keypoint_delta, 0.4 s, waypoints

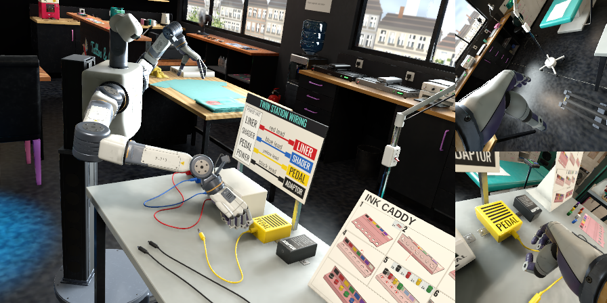R 98 673 1150, 15 97 18, 83 -3 -55, 12, tips 17 28 106, 17 66 108, 6 44 74, -10 41 64, -22 40 59. L -134 404 2068, 0 100 0, -100 0 5, 96, tips 15 12 123, 21 -106 124, 4 -106 125, -13 -107 122, -28 -104 102. Base. Camera 726, 4 35 94, 99 -11 0

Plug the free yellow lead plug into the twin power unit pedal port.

R475505480470499499480500526t500500500i500500500m500500500r500499501l501499501 L500500500 B500500500
